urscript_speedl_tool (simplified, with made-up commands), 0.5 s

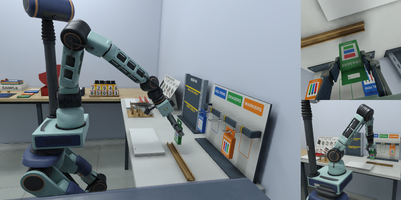R 158 386 874, 55 83 11, -20 0 98, 57. Base. Camera 505, 1 26 96, 100 -5 0

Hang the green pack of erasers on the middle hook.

speedl(in_tool([-0.157, -0.146, 0.013, 0.00, 0.00, 0.00]), a=5)
rq_move(151)
set_base([0.000, 0.000, 0.000])
